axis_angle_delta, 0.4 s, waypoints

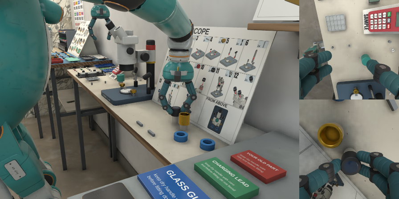R 445 -334 49, -1 0 -100, -82 57 1, 20, tips 0 -18 145, 12 19 146, -12 19 146. L 429 294 229, -1 0 -100, 98 -17 -1, 51, tips 0 35 146, 12 -34 146, -12 -33 146. Base. Camera 34 -898 305, 46 83 -31, 87 -49 0

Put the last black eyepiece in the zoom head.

right position: 0.0 0.1 1.7; gripper: 0.5; thumb: 0.0 2.0 -0.9; index: 0.0 -1.4 -0.5; middle: 0.0 -1.6 -0.6
left position: 0.0 0.0 0.0; gripper: 5.2; thumb: 0.0 0.0 0.0; index: 0.0 0.0 0.0; middle: 0.0 0.0 0.0
